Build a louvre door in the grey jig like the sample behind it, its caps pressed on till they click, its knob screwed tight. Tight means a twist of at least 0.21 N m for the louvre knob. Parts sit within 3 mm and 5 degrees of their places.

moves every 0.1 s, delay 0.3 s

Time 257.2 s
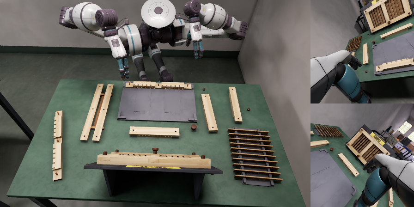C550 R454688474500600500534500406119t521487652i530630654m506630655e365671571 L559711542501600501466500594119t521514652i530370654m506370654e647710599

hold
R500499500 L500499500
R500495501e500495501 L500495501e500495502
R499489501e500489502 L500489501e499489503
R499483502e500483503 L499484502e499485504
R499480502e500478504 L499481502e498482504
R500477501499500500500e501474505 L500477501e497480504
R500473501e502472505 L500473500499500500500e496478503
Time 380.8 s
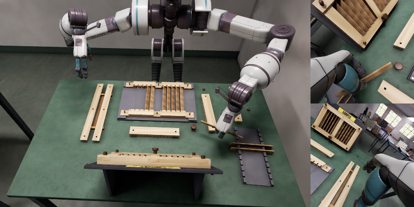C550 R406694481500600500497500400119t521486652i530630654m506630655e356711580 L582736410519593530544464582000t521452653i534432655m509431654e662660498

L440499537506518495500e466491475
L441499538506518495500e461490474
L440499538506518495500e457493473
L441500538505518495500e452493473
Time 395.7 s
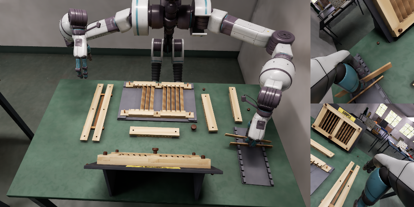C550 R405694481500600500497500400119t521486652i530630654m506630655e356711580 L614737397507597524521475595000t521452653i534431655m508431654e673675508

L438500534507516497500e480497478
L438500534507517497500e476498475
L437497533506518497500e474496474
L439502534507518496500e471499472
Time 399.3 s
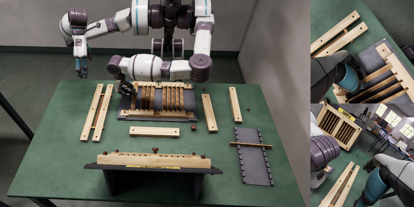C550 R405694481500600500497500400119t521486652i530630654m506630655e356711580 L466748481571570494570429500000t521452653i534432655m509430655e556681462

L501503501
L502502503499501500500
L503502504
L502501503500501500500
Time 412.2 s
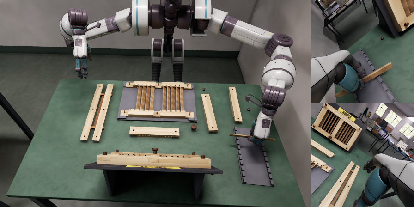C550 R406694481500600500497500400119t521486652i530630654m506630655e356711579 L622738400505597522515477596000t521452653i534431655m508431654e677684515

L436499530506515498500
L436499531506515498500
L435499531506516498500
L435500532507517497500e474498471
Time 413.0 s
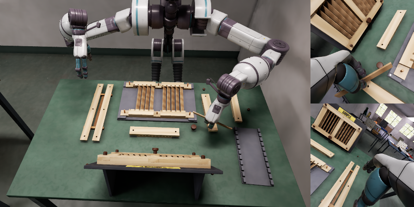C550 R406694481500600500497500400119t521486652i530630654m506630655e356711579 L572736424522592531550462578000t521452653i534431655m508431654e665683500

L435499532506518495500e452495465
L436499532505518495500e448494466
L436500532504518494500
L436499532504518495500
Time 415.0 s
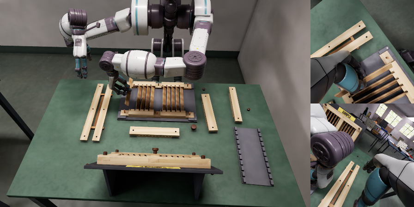C550 R405694481500600500496500400119t521486652i530630654m506630655e356711580 L457741481572570497570428498000t521452653i534431655m508431654e549677464

hold
hold
hold
L500503500498500502500
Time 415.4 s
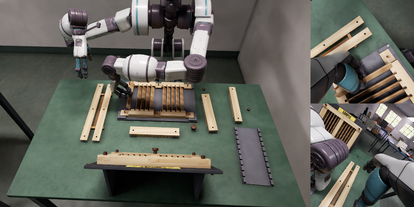C550 R406694481500600500497500400119t521486652i530630654m506630655e356711579 L459747481571570497570429498000t521452653i534431655m508431654e550682464

L500505500497500503500
L501506500497500502500
L502505500498500501500
L501504500i498510496m500508496
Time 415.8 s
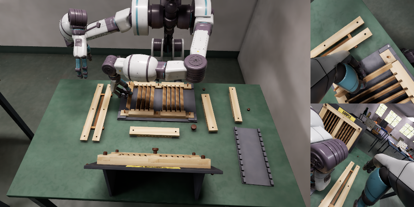C550 R405694481500600500497500400119t521486652i530630654m506630655e356711580 L458748481570571496571430499000t521452653i534431655m508431654e550682464

L500503500499500500500
L500503501499500500500
L501503502498501500500e499497500
L502502503499501500500e502495499
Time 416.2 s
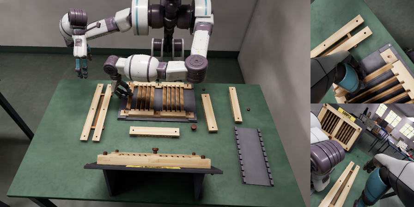C550 R405694481500600500497500400119t521486652i530630654m506630655e356711580 L459750481569572494572431500000t521452653i534432655m509431654e551682463

L502501503e502497499
L502501502502500500500
L501502501503500500500
L500502500503500500500
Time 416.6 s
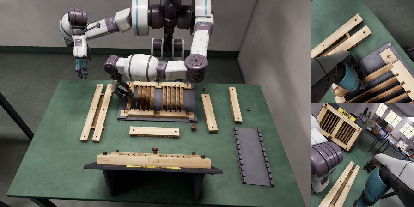C550 R405694481500600500497500400119t521486652i530630654m506630655e356711579 L459751482569572492572431501000t521452653i534432654m509431654e551682463

L499502500502500500500
L500502500
L502503500501499500500
L504504499502499500500
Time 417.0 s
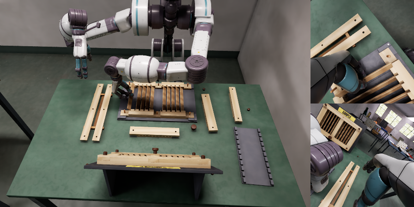C550 R405694481500600500497500400119t521486652i530630654m506630655e356711579 L460751482569572495572431499000t521452653i534432654m509431654e552683463

L505505499
L504504500501499500500
L501502500
hold
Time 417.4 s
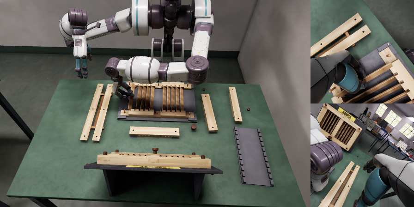C550 R405694481500600500497500400119t521486652i530630654m506630655e356711579 L461752482569572497572431498000t521452653i534432654m509431654e553684463

hold
Lt501491497i499505498m499504498
Lt500499500i500501500m500501500
Lt500501500i500499500m500499500
L500500500
Lt500500499i500499500m500499500
Lt500500499i500498500m500498500
Lt500502500i500497500m500497500
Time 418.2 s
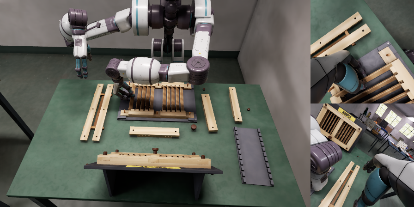C550 R405694481500600500497500400119t521486652i530630654m506630655e356711579 L461753482569572498572431499004t521454654i534431655m509430654e554685463

Lt500502500
L496496500i500499500m500500499
L489489501m500501500
L485481501
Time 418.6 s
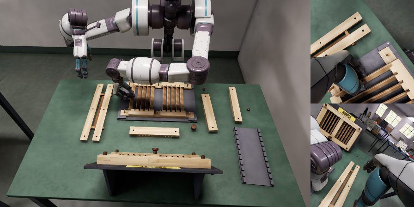C550 R405694481500600500497500400119t521486652i530630654m506630655e356711579 L461753482569572498572431499007t521455653i534428655m509428654e554685463

L485475502m500500501
L489472500
L492472501e491482502
L496479500
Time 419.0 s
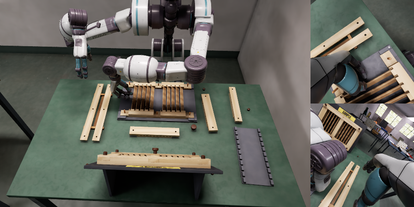C550 R405694481500600500497500400119t521486652i530630654m506630655e356711579 L457748482569572498572431499008t521456653i534428655m509428654e550683463

L498488500
hold
hold
hold
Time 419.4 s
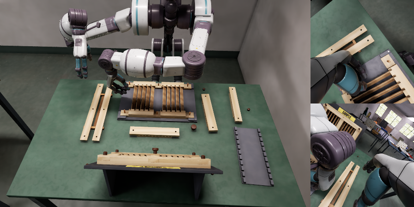C550 R405694481500600500497500400119t521486652i530630654m506630655e356711580 L454738482569573497573431499008t521456653i534428655m509428655e547677464

hold
B497497500
B493490500
B487482499
B483474499
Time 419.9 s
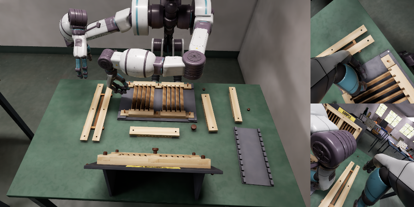C550 R405694481500600500497500400119t521486652i530630654m506630655e356711580 L454738482569572498572431499008t521456653i534428655m509428655e547676464

B479469498
B476466498
B475465498
B476465499
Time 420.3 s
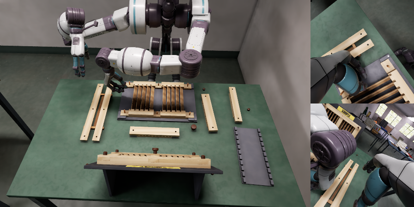C550 R400694485500600500496500400119t521486652i530630654m506630655e350711584 L448738486569573498573431498008t521456653i534428655m509428655e541677469

B478467499
B481472499
B485478499
B490485499
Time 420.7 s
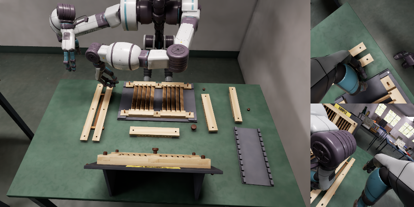C550 R385694497500600500496500400119t521486652i530630654m506630655e337711595 L434738497569572497572431498008t521456653i534428655m509428655e526676479

B495493500
hold
hold
hold
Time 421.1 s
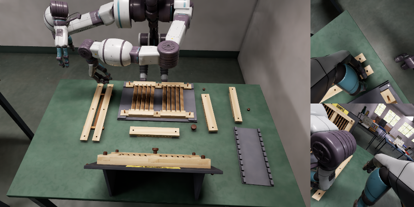C550 R375694504500600500496500400119t521486652i530630654m506630655e327711603 L423738505569572497572431498008t521456653i534428655m509428655e516676486

hold
hold
L508498499500498500500t501503500i500497500m500497500
L519495496500496501500t501506500i500493500m500494500
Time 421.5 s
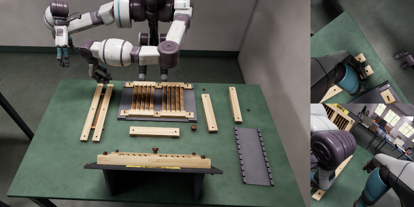C550 R375694503500600500496500400119t521486652i530630654m506630655e327711603 L424738504569572497572431498008t521456653i534428655m509428655e517676486

L534491491500491503500t500510500i500490500m500491500
L546488489500487504500t500511500i500489500m500489500e554496490
L557485487500483504500t500512500i500489500m500489500e569495491
L563483486500480505500t500512500i500489500m500488500e579494494
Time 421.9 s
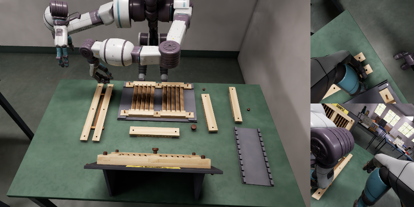C550 R375694504500600500496500400119t521486652i530630654m506630655e327711603 L427737504569573499573431500013t521459653i534425655m509425655e520676485

L566483485499477505500t500510500i500491500m500491500e584496499
L567483485499474506500e585496506
L567482485498472506500e587493513
L567483486497471506500t500501500
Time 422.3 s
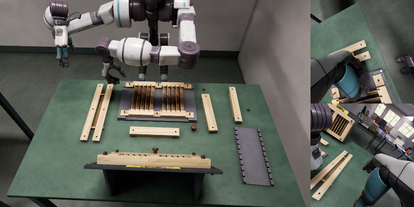C550 R375694504500600500496500400119t521486652i530630654m506630655e327712603 L448732500562577512575436517041t521472653i534411655m509412655e546675482

L567483486496470505500
L567483486495469505500
L568484486495468505500e580493538
L568485487494467505500e575493543
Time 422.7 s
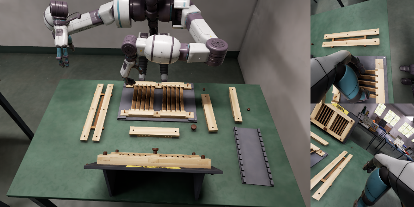C550 R375694504500600500496500400119t521486652i530630654m506630655e327712603 L474725496546583530569445547052t521478653i534406655m509406655e582673487

L567488488493467504500e570493547
L567492489492467502500
L566495489492467501500
L565498489492467500500
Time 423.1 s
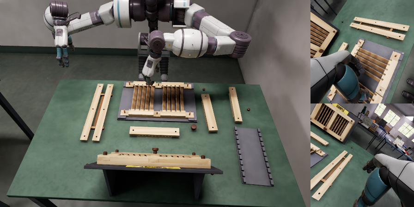C550 R375694504500600500496500400119t521486652i530630654m506630655e327712603 L500719491523589539545454577052t521479653i534406655m509406655e614671503

L565502489492467499500e543499549
L565505490492467498500
L565508490492467497500
L564511490492467496500
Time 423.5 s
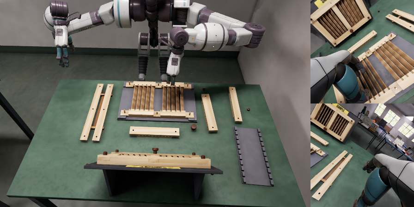C550 R375694504500600500496500400119t521486652i530630654m506630655e327712603 L526717487502594535505465594052t521479653i534406655m509406655e638671524

L564514489492467495500e522506537
L564516489493467494500e517504532
L564516489493468494500e514505529
L564516489494469493500e512505525
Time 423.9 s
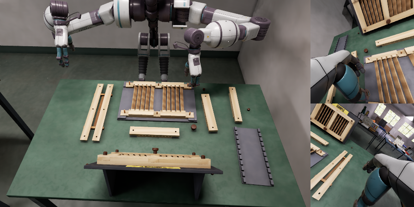C550 R375694504500600500496500400119t521486652i530630654m506630655e327712603 L552719483490597522461476589052t521479653i534406655m509406655e652672544

L564517488495471492500e509505520
L563516487497472492500
L563517487497474493500
L563518488498476493500
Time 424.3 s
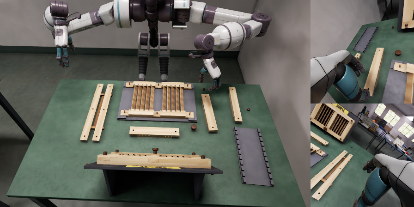C550 R375694504500600500496500400119t521486652i530630654m506630655e327712603 L578726479490599508424487564052t521479653i534406655m509406655e658674557

L561519488498478493500
L556521489499481494500
L543526491500485495500e501503502
L527530493500490496500e499504497
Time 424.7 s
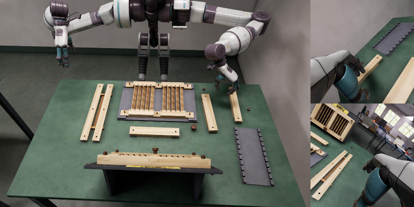C550 R375694504500600500496500400119t521486652i530630654m506630655e327711603 L604732474497600501405496532052t521479653i534406655m509406655e661676564

L512530496500495497500e498503494
L504527498500498498500e498506495
L501517499e499503497
hold
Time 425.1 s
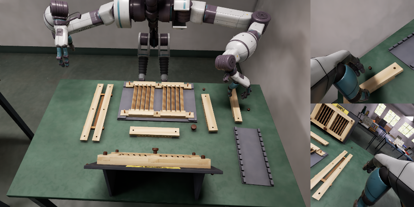C550 R375694504500600500496500400119t521486652i530630654m506630655e327711603 L623742471502600501401502510052t521479653i534406655m509406655e661678566

hold
hold
hold
L499508499
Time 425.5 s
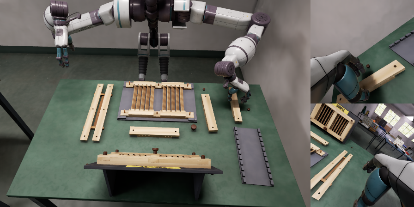C550 R375694504500600500496500400119t521486652i530630654m506630655e327711603 L624749471504600501400504509052t521479653i534406655m509406655e661679565

L499516499
L500520499500499500500
L500518500
L500511500
hold
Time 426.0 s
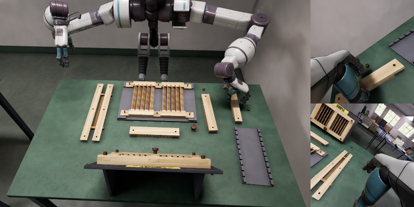C550 R375694504500600500496500400119t521486652i530630654m506630655e327711603 L624752471504600501400504509052t521479653i534406655m509406655e661680564

hold
hold
Lt500496500i500503500m500504500
Lt500495500i500505500m500505500
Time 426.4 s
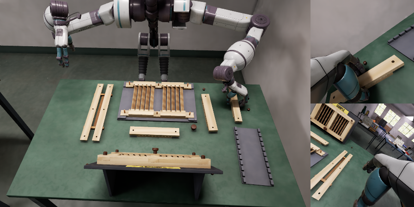C550 R375694504500600500496500400119t521486652i530630654m506630655e327711603 L624757471504600501400504508052t521479653i534406655m509406655e660681564

Lt500495500m500505500
Lt500496500i500505500m500505500
Lt500496500i500505500m500505500
Li500505500m500501500
Lt500496500i500505500
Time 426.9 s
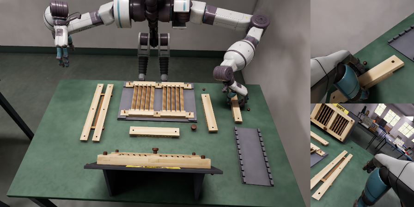C550 R375694504500600500496500400119t521486652i530630654m506630655e327711603 L624757470504600501400504508044t521474653i534410655m509411655e660681564

Li499502499m500503499
Lt501488498i499506499m499508498
Lt502479495i498510498m499511497
Lt502477494i499511497m499511496
Lt502476494i499512497m500512496
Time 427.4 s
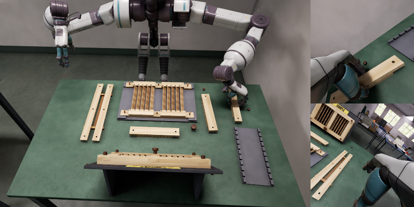C550 R375694504500600500496500400119t521486652i530630654m506630655e327711603 L624757471504600501400504508038t521472653i534414655m509413655e660681564

hold
Li499512497
hold
L500499500
L500492500
L500483500
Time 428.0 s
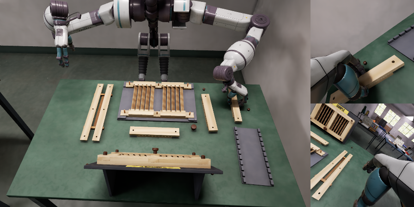C550 R375694504500600500496500400119t521486652i530630654m506630655e327711603 L624757471504600501400504508035t521470653i534415654m510415654e660681564

L499474500
L497469501500502499500
L487464501500511500500
L474462502500521500500
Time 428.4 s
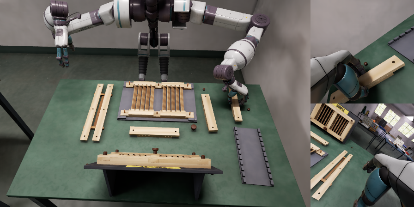C550 R375694504500600500496500400119t521486652i530630654m506630655e327711603 L624754470504600500400504508035t521470653i534416654m510415654e661681564

L458473505500529500500
L448487506500533500500e502494504
L447497506500535500500
L450499505500536501500
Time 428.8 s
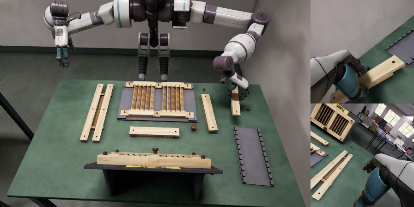C550 R375694504500600500496500400119t521486652i530630654m506630655e327711603 L619740471504600500403504522035t521470653i534416654m510415654e661678567

L454500505500536501500
L456500505500536501500
L458500505500536501500
L458499504500536501500
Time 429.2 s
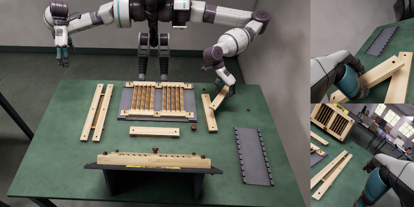C550 R375694504500600500496500400119t521486652i530630654m506630655e327711603 L598737472504600498424505564035t521470653i534416654m510415654e662677568

L459499504500536501500
L460500504501536502500
L460500504501536502500e501498502
L461499503500536502500e498497497
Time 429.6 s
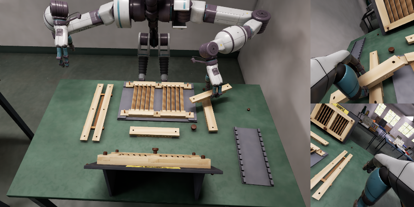C550 R375694504500600500496500400119t521486652i530630654m506630655e327711603 L581737474504600497464504593035t521470653i534416654m510415654e663677571

L460499503500536502500e497497492
L460500503500535502500
L459500503501535501500
L459499503501536501500
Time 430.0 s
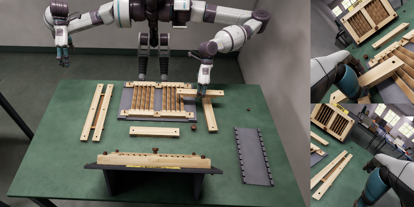C550 R375694504500600500496500400119t521486652i530630654m506630655e327711603 L564736475502600497514503599035t521470653i534416654m510415654e662677570

L457499503501536501500
L456499503500536501500
L453499503501535501500e479499456
L450499504501535501500e474499451
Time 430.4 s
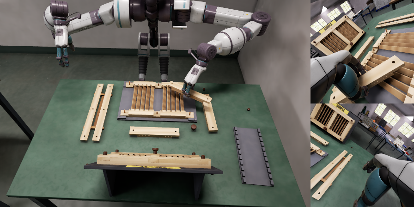C550 R375694504500600500496500400119t521486652i530630654m506630655e327711603 L548736477501600497559502580035t521470653i534416654m510415654e660677562

L446499504501536501500e467501445
L443501505501535501500e462505443
L444506504501530500500e460507445
L451513504501523500500e461510453
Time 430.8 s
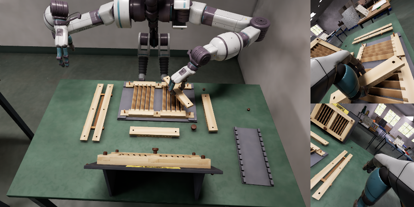C550 R375694504500600500496500400119t521486652i530630654m506630655e327711603 L530736478499600498591502542035t521470653i534416654m510415654e653677545

L468519503500514500500e474511471
L484522502e487512487
L496516501e497507497
hold
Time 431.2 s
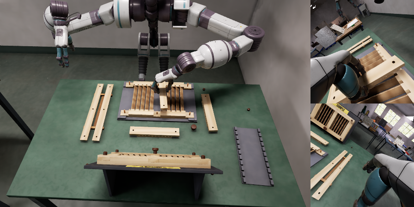C550 R375694504500600500496500400119t521486652i530630654m506630655e327711603 L508738480499600499600501501035t521470653i534416654m510415654e638679524

hold
hold
hold
L499501500
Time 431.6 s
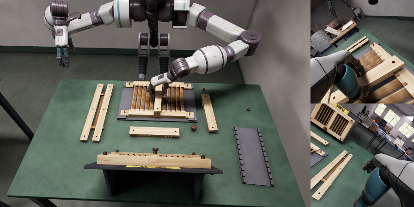C550 R375694504500600500496500400119t521486652i530630654m506630655e327711603 L504744480499600499600501496035t521470653i534416654m510415654e634682520

L498502500
L497504501
L498504500
L499505500
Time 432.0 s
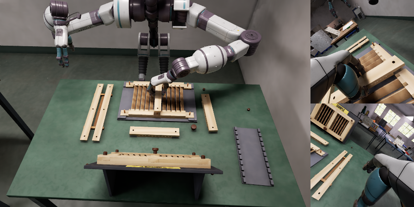C550 R375694504500600500496500400119t521486652i530630654m506630655e327711603 L504744480498600499600502496035t521470653i534416654m510415654e634682520

L500504500501500502500
L501504501
L502504500501500503500
L502504499500500503500
